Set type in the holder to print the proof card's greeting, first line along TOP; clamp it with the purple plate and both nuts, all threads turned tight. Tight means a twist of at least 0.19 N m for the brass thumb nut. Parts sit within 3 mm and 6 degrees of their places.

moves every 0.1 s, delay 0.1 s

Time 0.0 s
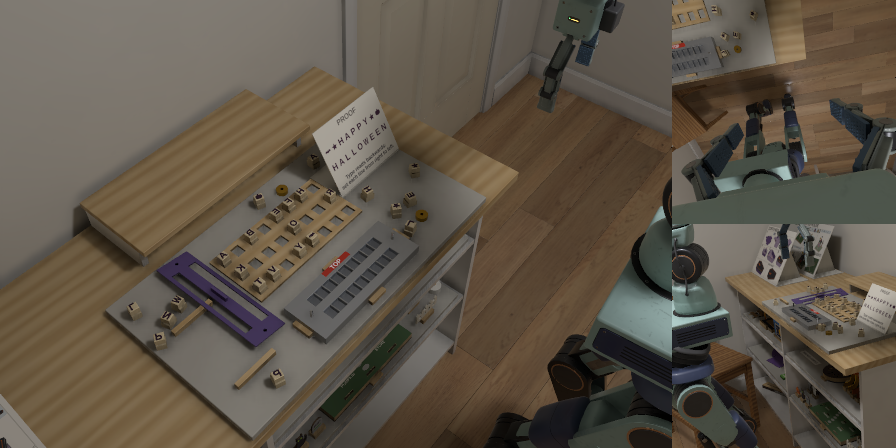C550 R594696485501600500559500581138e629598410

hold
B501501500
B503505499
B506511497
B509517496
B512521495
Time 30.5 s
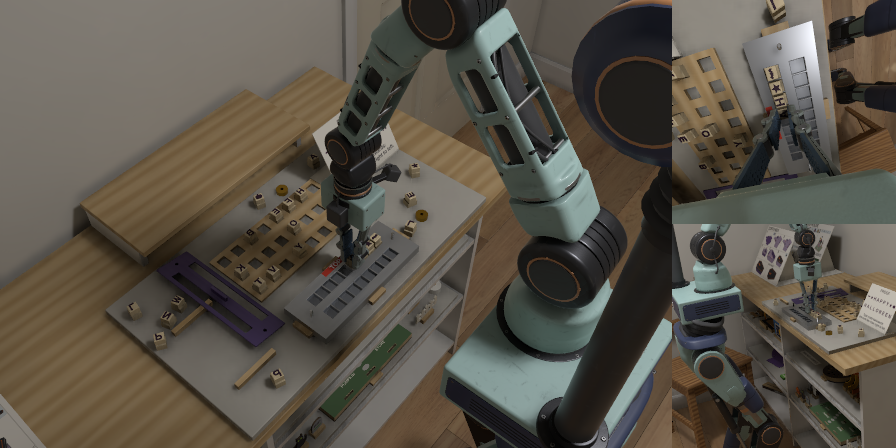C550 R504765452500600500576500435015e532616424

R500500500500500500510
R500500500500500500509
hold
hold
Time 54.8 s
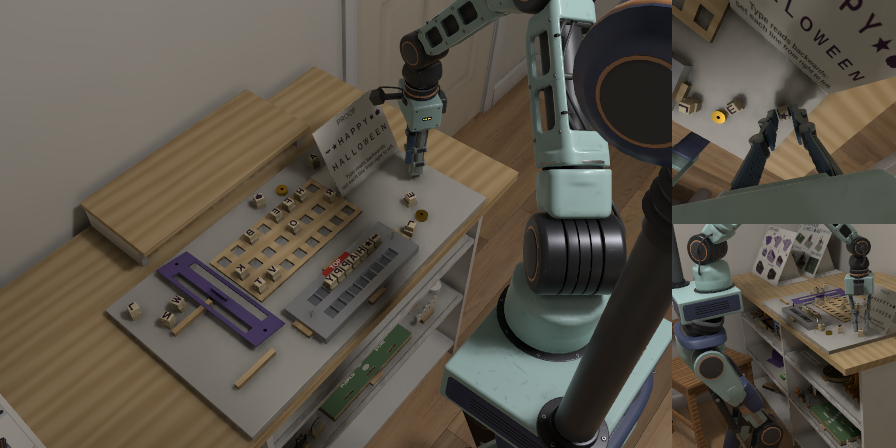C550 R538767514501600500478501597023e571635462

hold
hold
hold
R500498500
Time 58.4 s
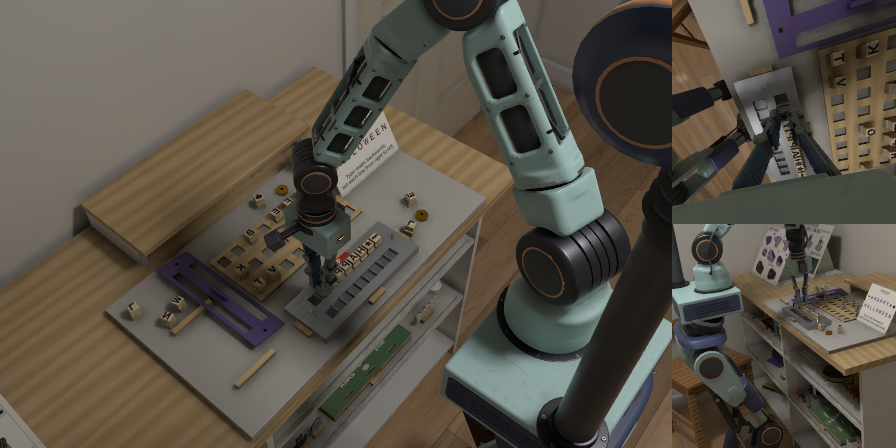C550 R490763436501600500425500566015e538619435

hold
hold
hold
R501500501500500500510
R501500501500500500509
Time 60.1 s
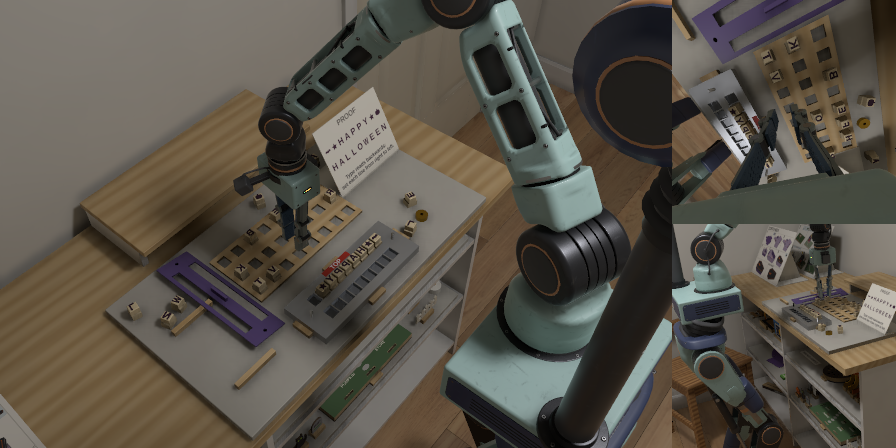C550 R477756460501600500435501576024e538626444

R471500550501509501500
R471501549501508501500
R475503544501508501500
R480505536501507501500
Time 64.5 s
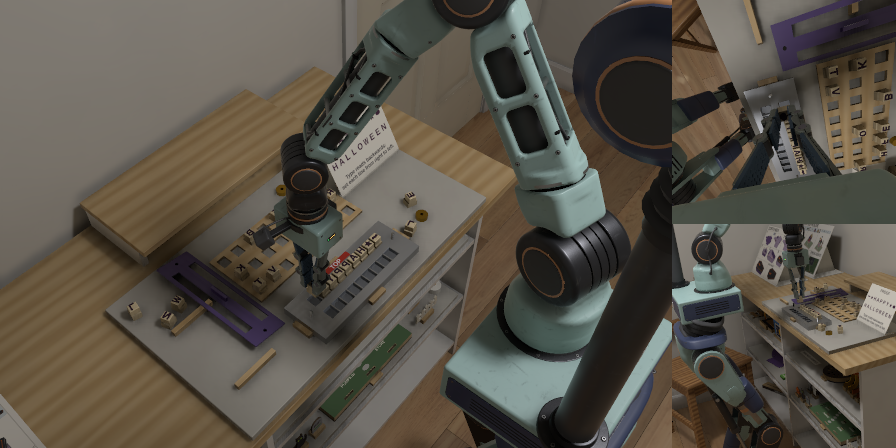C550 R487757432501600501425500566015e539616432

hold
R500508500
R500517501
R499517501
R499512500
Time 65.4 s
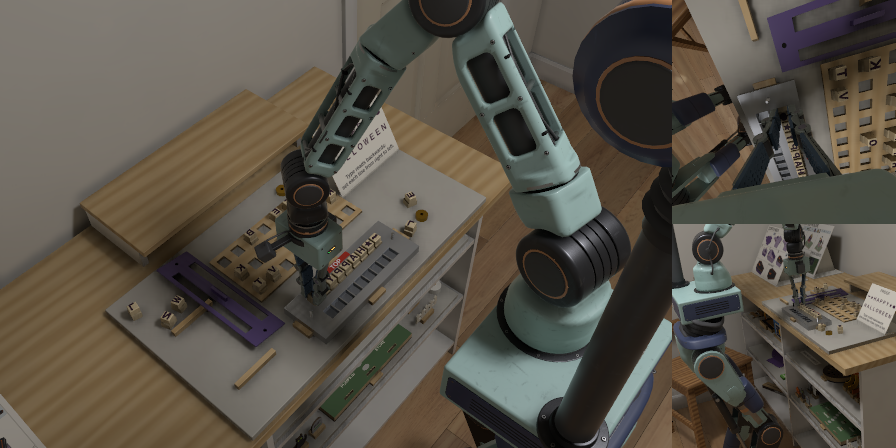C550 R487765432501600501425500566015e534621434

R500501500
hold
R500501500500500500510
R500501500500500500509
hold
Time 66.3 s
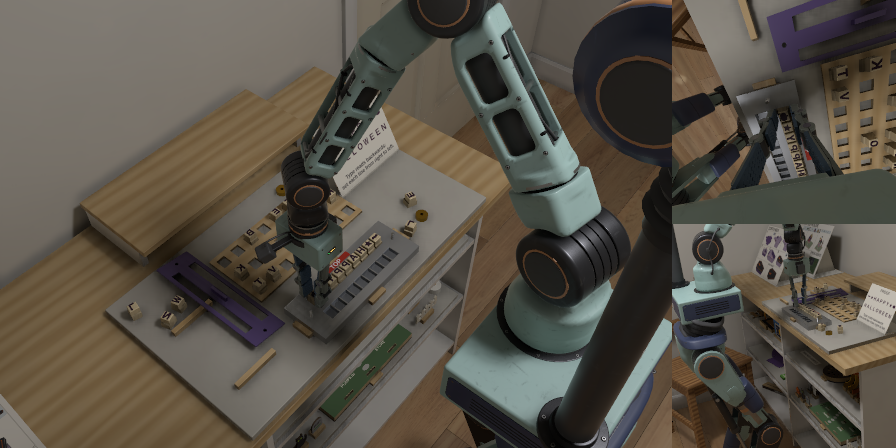C550 R487765432501600501425500566024e533621434

R499481515
R496482530
R494489544
R492496553
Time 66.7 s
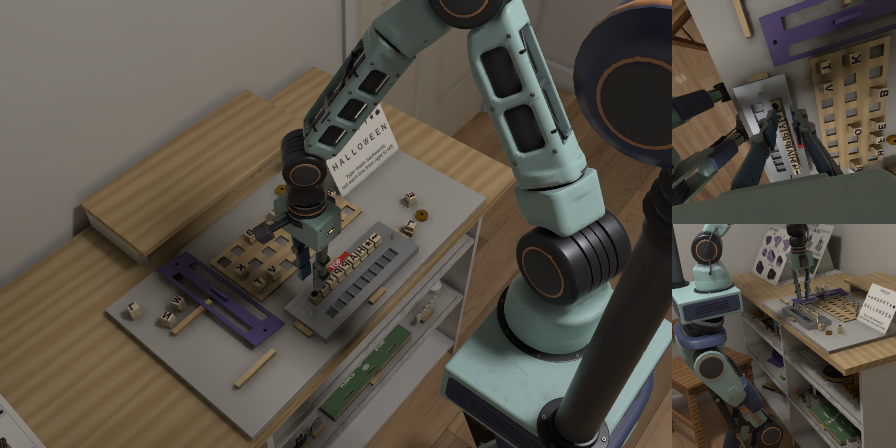C550 R486757438501600501425500566024e540618435

R493500556
R493501557
R493501557
R492500557
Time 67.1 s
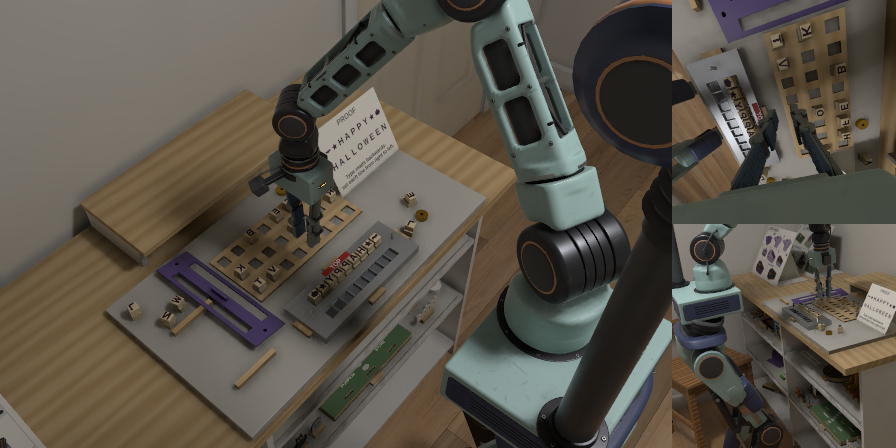C550 R483756462501600500425501566024e543625446

R493500555
R493501554501499501500
R494504545
R495507535
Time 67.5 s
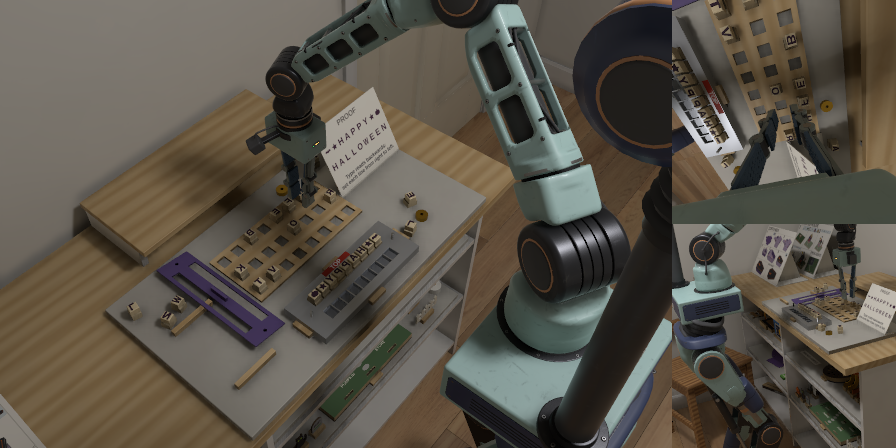C550 R480757486501600500424501565024e544635456

R496509521
R498509510
R499508503
R500506501
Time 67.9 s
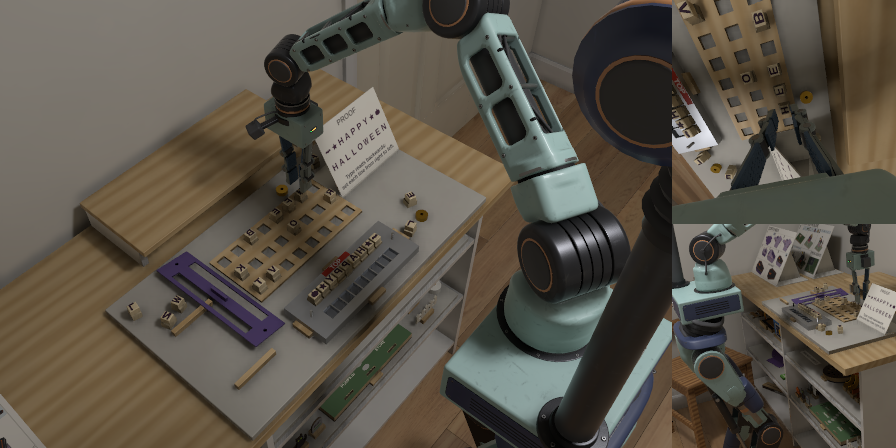C550 R479760497501600500424501565024e542642461

R500504500
hold
hold
R500500500
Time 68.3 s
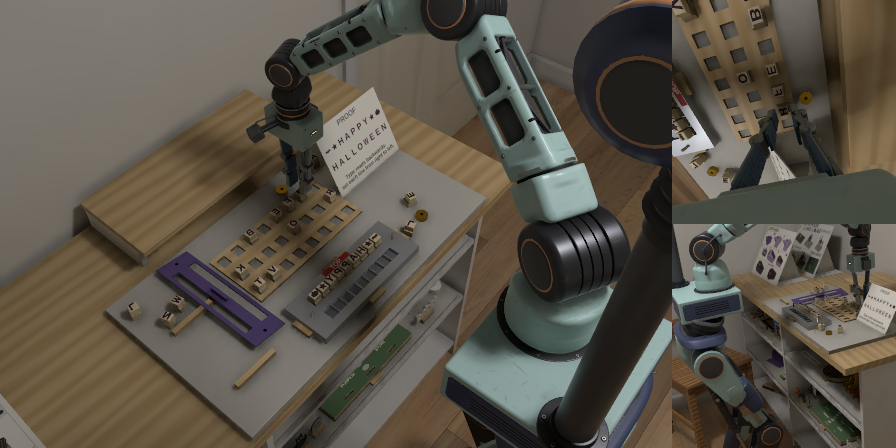C550 R479762497500600501424500565024e542643461

R500501500
R500507500500501500500
R501513499
R501513499
R500508500500500500484
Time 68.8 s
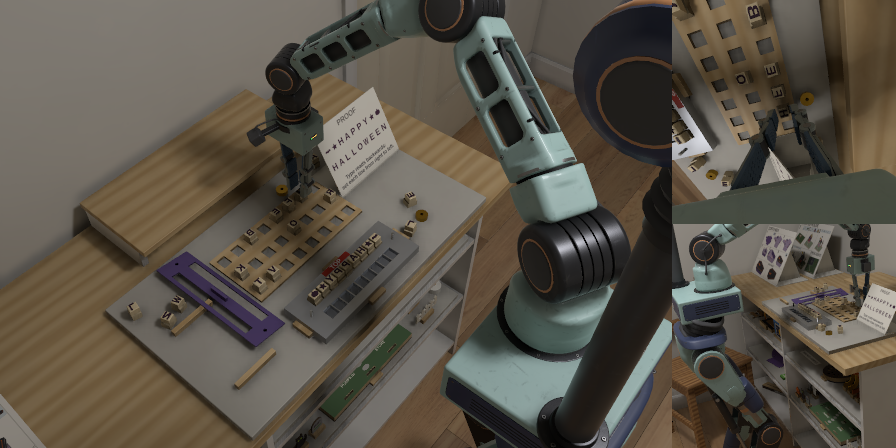C550 R479765497500600501425500566024e541644462

R500504500
R500502500
hold
hold
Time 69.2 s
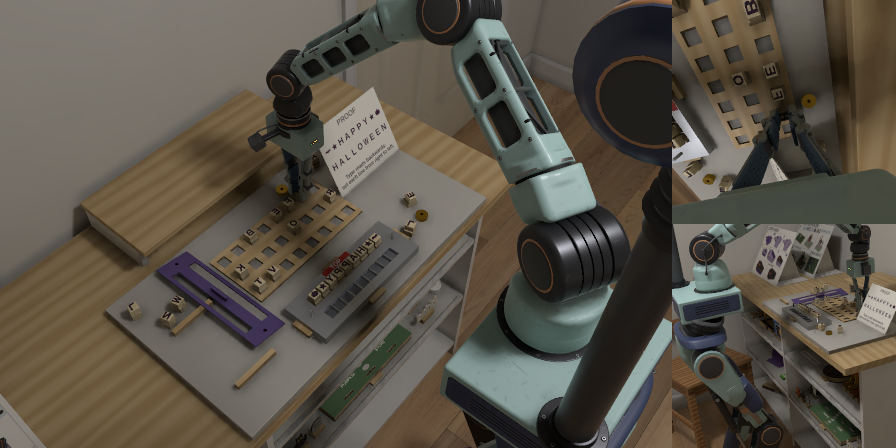C550 R479767497500600501425500566015e541646462

hold
R500498500
R500489500
R501477499
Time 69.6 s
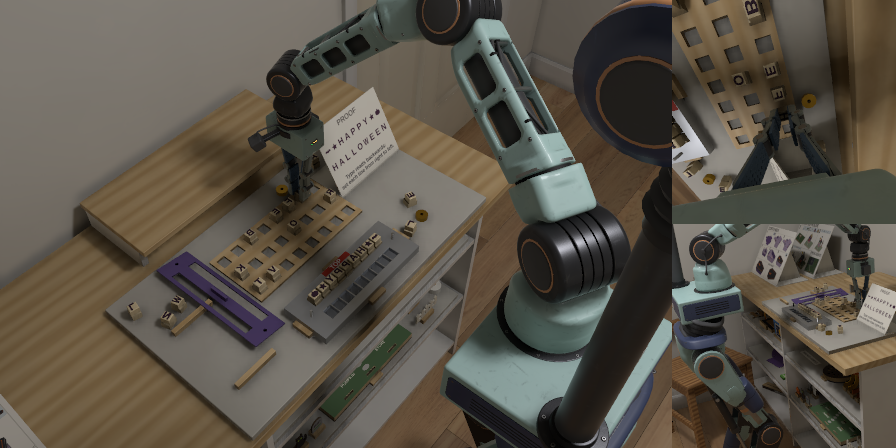C550 R479767497501600501425500566015e541645462

R506469495
R512468489
R523478479
R534489470e525471485
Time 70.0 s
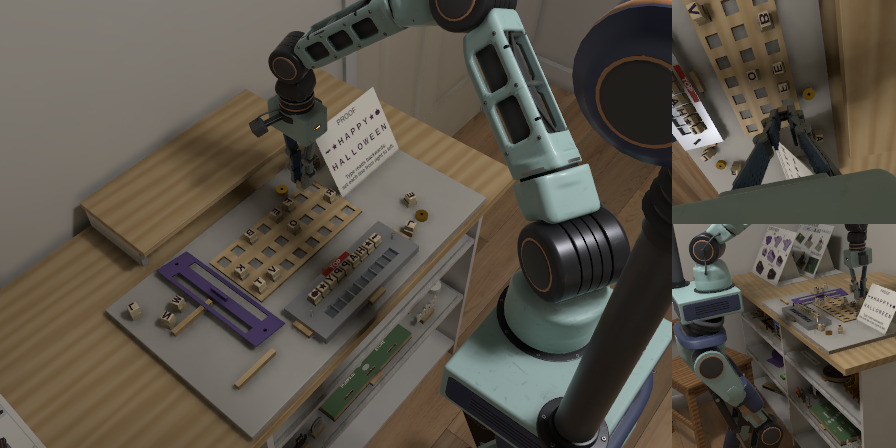C550 R481755495500600501425499566015e545637458

R540496465
R542499464499500499500
R540500464
R540500464
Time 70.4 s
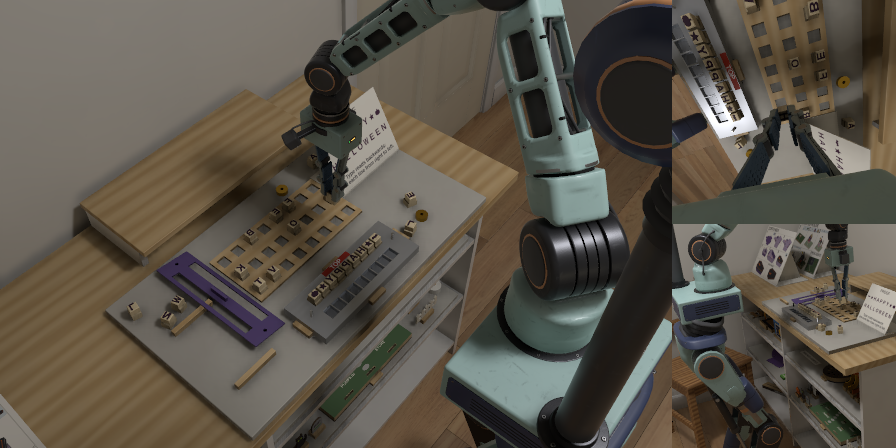C550 R498752480500600501425499566015e556623450

R539500465
R537501467
R532503472
R525505478
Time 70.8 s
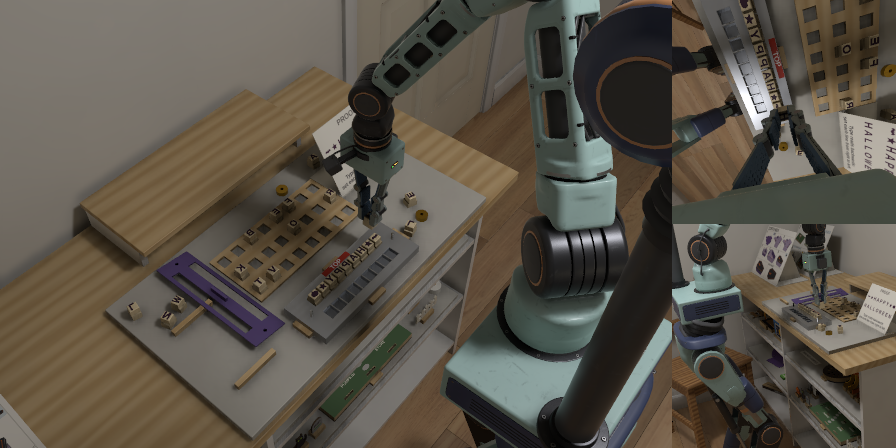C550 R515752465500600501425499566015e563613439

R516506486
R508506493
R503507497
R501507499
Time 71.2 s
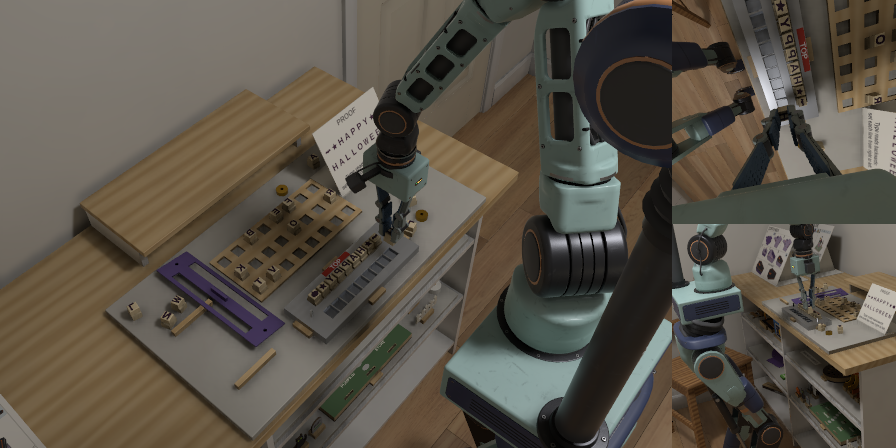C550 R522755458500600500425500566015e565611435

R500504500
hold
hold
hold
hold
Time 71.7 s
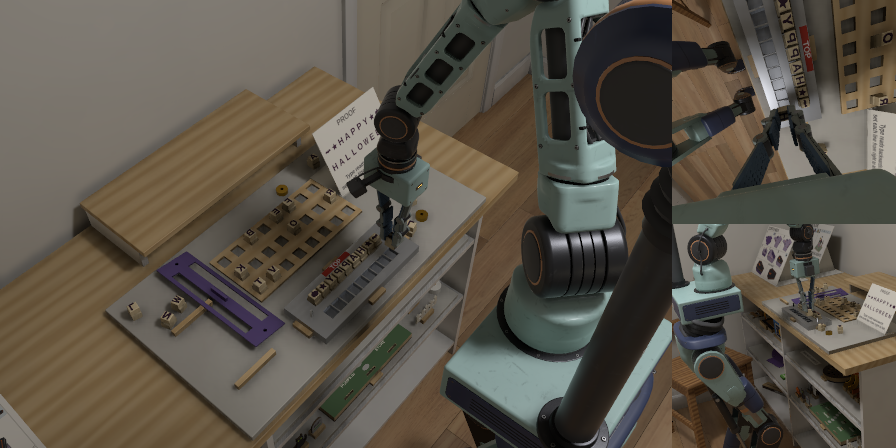C550 R523756457501600500425500566015e564612437

hold
R499500501
hold
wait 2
R500509499
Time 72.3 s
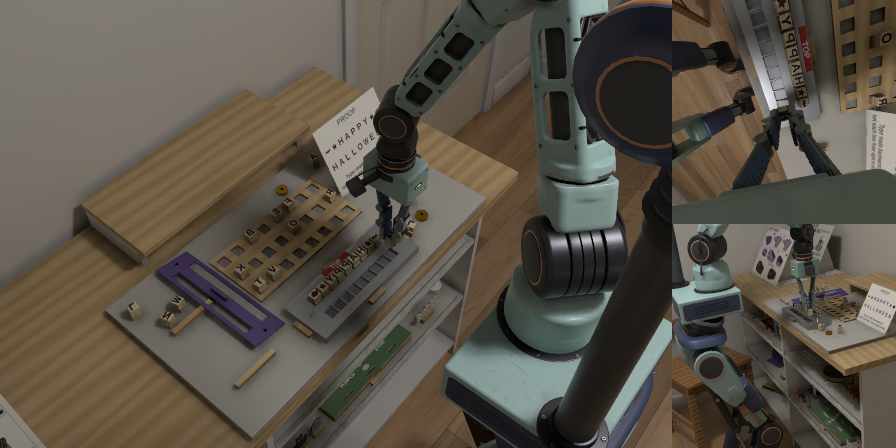C550 R522756458501600500425500566015e564612437

R499517499
R499517499
R500512500
R500509500
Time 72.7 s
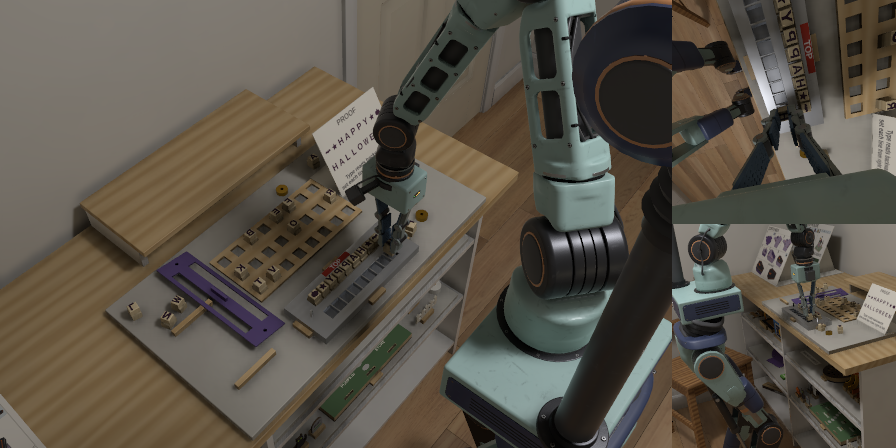C550 R522762457501600500425501566015e560615440

R500507500
R500505500
hold
hold
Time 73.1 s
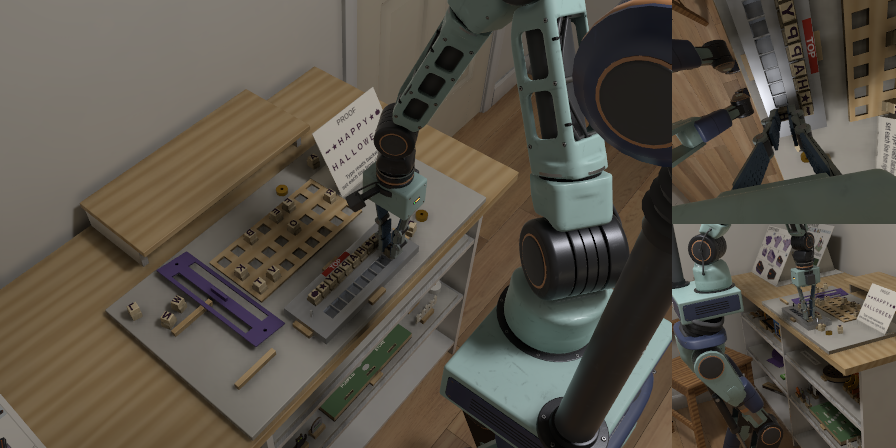C550 R522765457501600500425500566015e558616442

R500501500500500500510
R500501500500500500509
hold
hold
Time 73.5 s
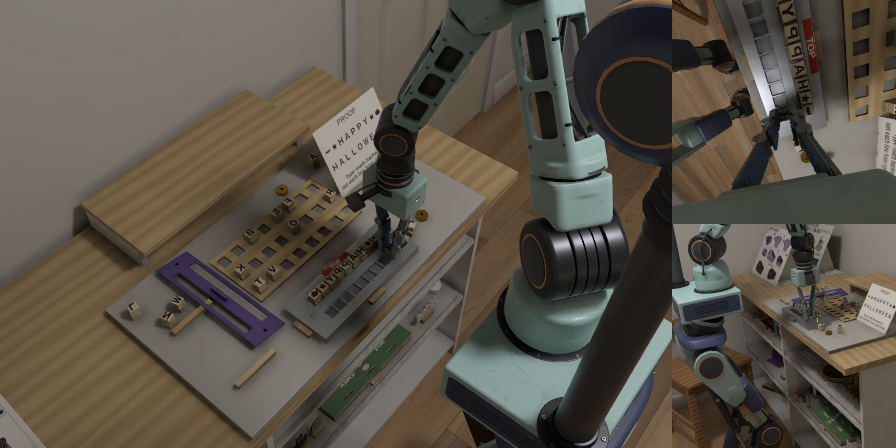C550 R522765457501600500425501566022e558617442

R500495500
R500487500
R494481505500505500500
R483480514500514500500
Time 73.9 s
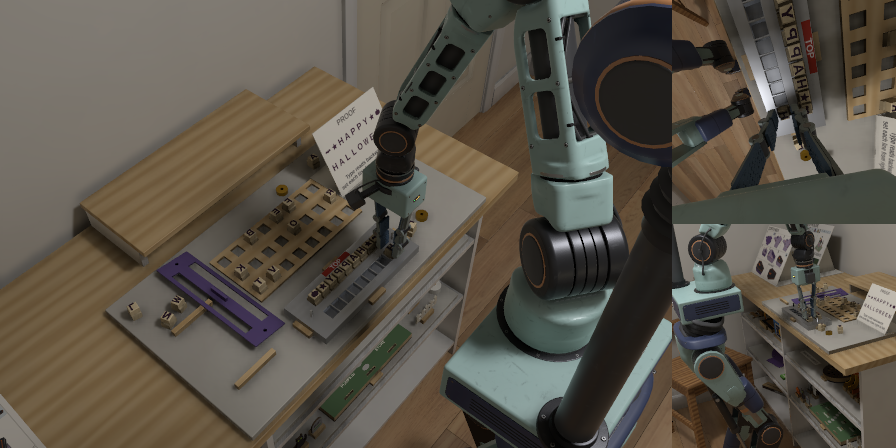C550 R522762457501600500425500566024e560615440

R470486525500523500503
R461494533499530500500
R456499537499534500500e477519519
R455500537500535500500e474521518
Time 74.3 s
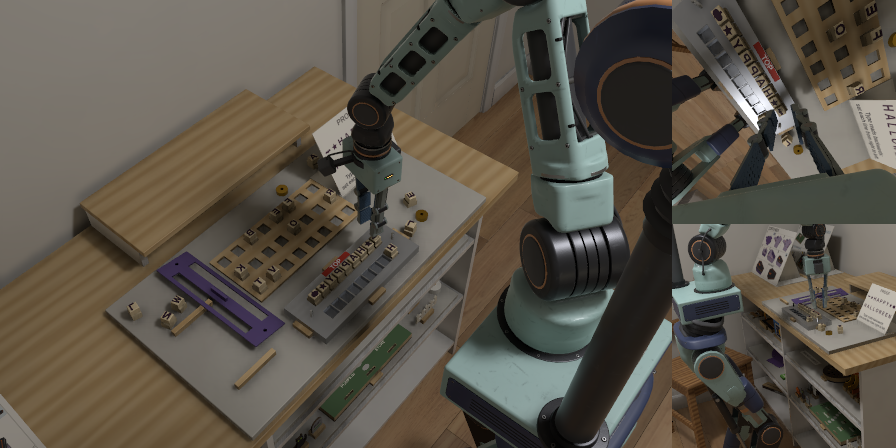C550 R511756467501600500449501586027e557617442

R455500537501535501500
R455500538501535501500
R455500539501535500500
R455500538501536500500
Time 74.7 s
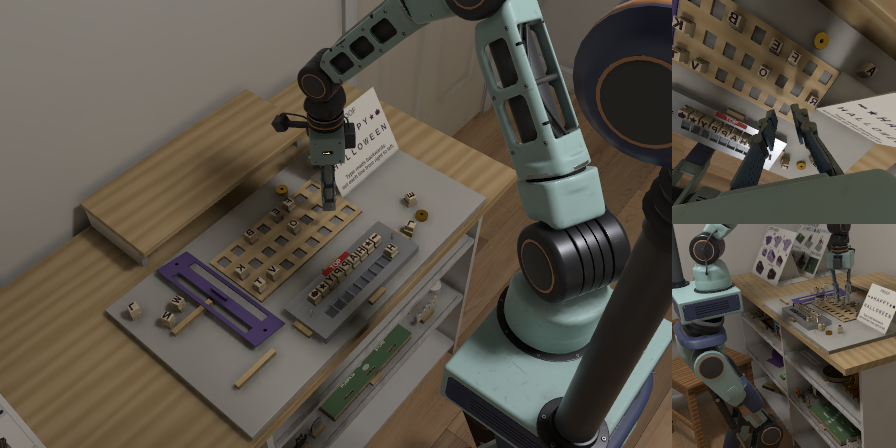C550 R491756484501600499500501600027e544627449

R458500539501535501500
R464500543501534501500
R477501544501531501500
R494503540501526501500
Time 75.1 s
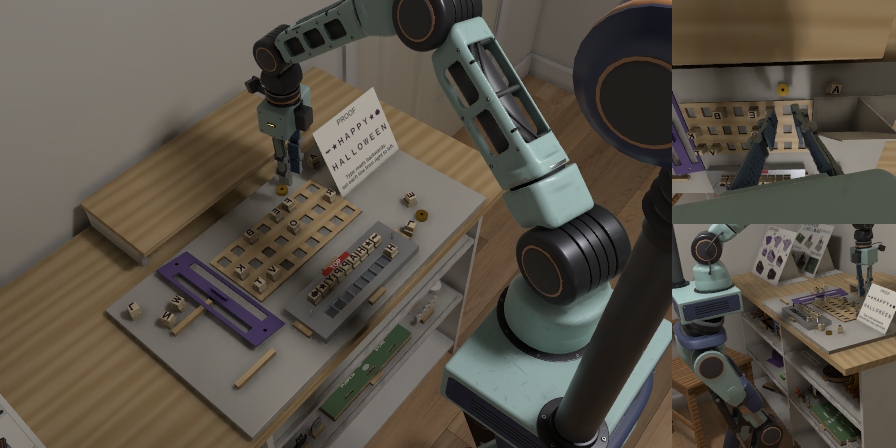C550 R473756502501600499552500586027e530641454

R505506530501518501500
R506509518501510501500
R502509507501504500500
R500508502
